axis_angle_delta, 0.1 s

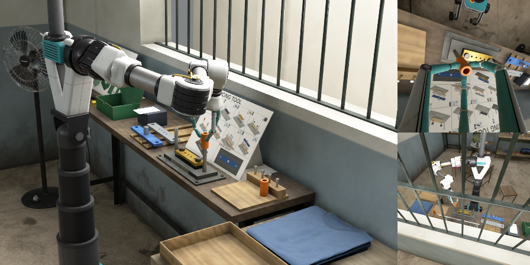R 430 -273 177, 10 31 -94, 35 88 33, 24, tips 0 -17 198, 17 11 199, -16 10 199. Base. Camera -883 -1799 916, 60 72 -34, 77 -64 1

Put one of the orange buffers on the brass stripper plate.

position: -0.1 0.0 -2.5; rotation: -0.78 -0.63 0.08 0.1; gripper: 1.0; thumb: 0.0 1.6 -0.5; index: -2.6 -1.2 -1.1; middle: 2.5 -1.2 -1.0
base: 0.0 0.0 0.0
